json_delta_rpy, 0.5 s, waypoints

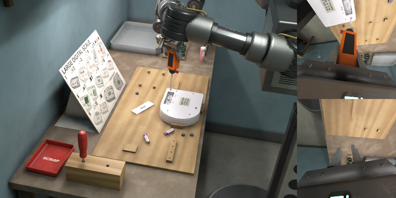R 442 -291 200, 4 -13 -99, 94 33 0, 30. L 482 -62 228, -24 -44 -87, 87 -49 0, 42. Base. Camera 311 1420 936, 16 -83 -53, -98 -21 5

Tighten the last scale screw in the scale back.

{"right": {"position": {"x": 1.1, "y": -0.1, "z": -0.4}, "rotation": {"roll": 0.0, "pitch": 0.1, "yaw": 0.0}}, "left": {"position": {"x": 0.1, "y": -0.1, "z": -6.2}, "rotation": {"roll": 0.0, "pitch": 0.1, "yaw": -0.1}, "grip": 0.29}, "base": {"forward": -0.1, "left": 0.0, "turn_left": 0.0}}
